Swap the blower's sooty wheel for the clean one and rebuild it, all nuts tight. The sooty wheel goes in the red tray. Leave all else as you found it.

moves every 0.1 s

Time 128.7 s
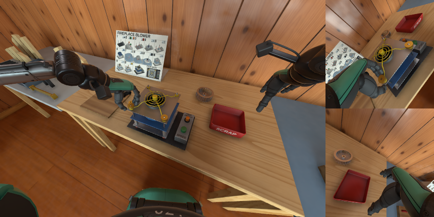C548 R591565324500600500562500579096t515488623i521606624m504606625r487607622l472604602e632533242 L470580329498600500427499432033t515477624i524430625m506429625r490460566l478461560e384520266 E504541

L499500502500543499500e502512510
L500500501499545500500
L500500500499548500500
L501499501499552500500
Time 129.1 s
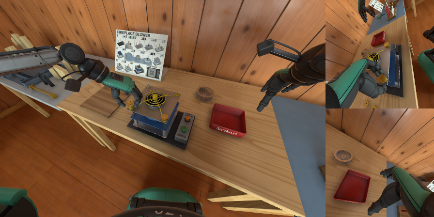C548 R591564324500600500562500579096t515488623i521606624m504606625r487607622l472604602e632533242 L470579329499600501400499493033t515477624i524430625m506429625r490460566l478461560e387522272 E504541

L501500500499554500500
L501500500499555500500
L501500499499555501500
L501500499499555501500e538497534
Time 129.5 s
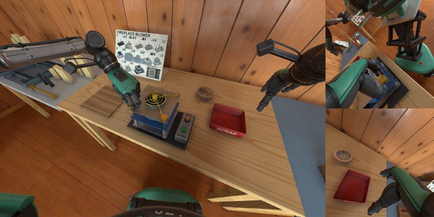C548 R591564324500600500562500579096t515488623i521606624m504606625r487607622l472604602e632533242 L470579329500600501426500568033t515477624i524430625m506429625r490460566l478461560e399524288 E504541

L501500500499555502500
L501499500500555502500e538493525
L501500499500541502500
L500499500500518501500
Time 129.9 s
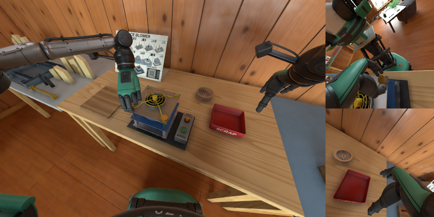C548 R591565324500600500562500579096t515488623i521606624m504606625r487607622l472604602e632533242 L470580330501600500491500600033t515477624i524430625m506429625r490460566l478461560e413522298 E504541

L499499500500504501500
hold
hold
hold
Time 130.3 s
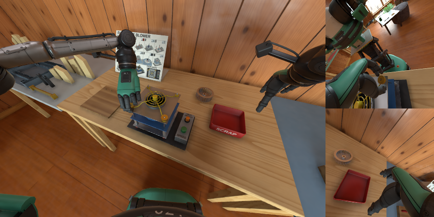C548 R591565324500600500562500579096t515488623i521606624m504606625r487607622l472604602e632533242 L470579330500600500495500600033t515477624i524430625m506429625r490460566l478461560e414522299 E504541

Lt500497500i499503500m500503500
Lt500495500i499505500m500504500
Lm500504500
Lt500496500i500505500m500504500
